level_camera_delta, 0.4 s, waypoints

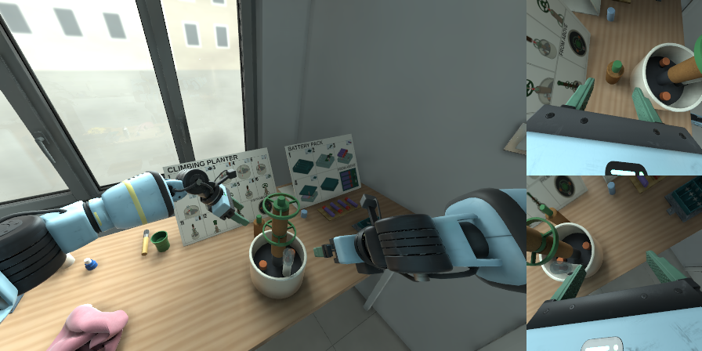R 191 383 280, -7 83 55, 99 0 12, 108. L -72 428 452, 59 78 21, 32 1 -95, 68. Base. Camera 568, 0 52 86, 100 0 0

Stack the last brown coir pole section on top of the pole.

R500499499500500500500 L562583520499499499500 B500500500
